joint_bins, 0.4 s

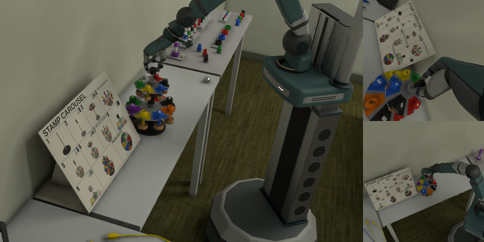R joints 8 23 109 11 -9, 626 -71 270, 0 -10 -100, 100 -2 0, 11, tips 15 28 124, 16 64 125, 7 44 66. Torso joints 702. Base. Camera 1073 1408 1071, -31 -77 -55, -95 31 9

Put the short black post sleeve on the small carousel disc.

128 128 128 128 128 0 128 128 128 128 128 128 128 128 128 128 128 128 128
